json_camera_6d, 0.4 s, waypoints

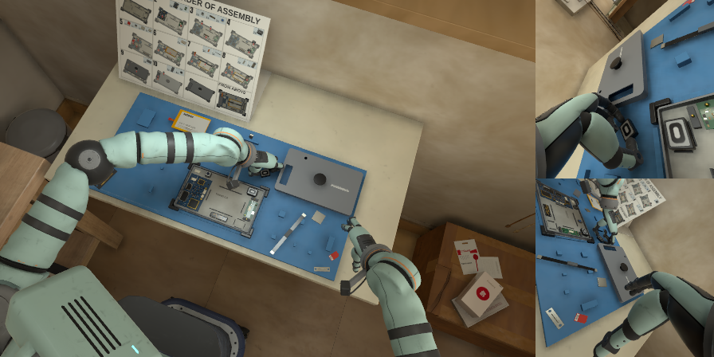R 189 155 883, -3 37 93, -15 -92 36, 81, tips 13 -10 103, 18 89 104, 3 90 105. L -7 -15 1067, -3 37 93, -97 19 -11, 17, tips 14 -18 90, 14 -60 91, 5 -36 62. Base. Camera 996, 3 -36 -93
{"right": {"position": [0.189, 0.155, 0.883], "rotation": [-0.988, 0.128, -0.084, -0.150, -0.920, 0.361], "gripper": 0.081, "thumb": [0.013, -0.010, 0.103], "index": [0.018, 0.089, 0.104], "middle": [0.003, 0.090, 0.105]}, "left": {"position": [-0.007, -0.015, 1.067], "rotation": [0.221, 0.910, -0.351, -0.975, 0.193, -0.113], "gripper": 0.017, "thumb": [0.014, -0.018, 0.090], "index": [0.014, -0.060, 0.091], "middle": [0.005, -0.036, 0.062]}, "base": [0.000, 0.000, 0.000]}

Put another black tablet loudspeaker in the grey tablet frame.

{"right": {"position": [0.189, 0.156, 0.883], "rotation": [-0.990, 0.119, -0.076, -0.139, -0.924, 0.357], "gripper": 0.081, "thumb": [0.013, -0.010, 0.103], "index": [0.018, 0.089, 0.104], "middle": [0.003, 0.090, 0.105]}, "left": {"position": [-0.007, -0.015, 1.067], "rotation": [0.217, 0.911, -0.352, -0.976, 0.190, -0.108], "gripper": 0.010, "thumb": [0.015, -0.023, 0.090], "index": [0.015, -0.055, 0.091], "middle": [0.005, -0.036, 0.062]}, "base": [0.000, 0.000, 0.000]}
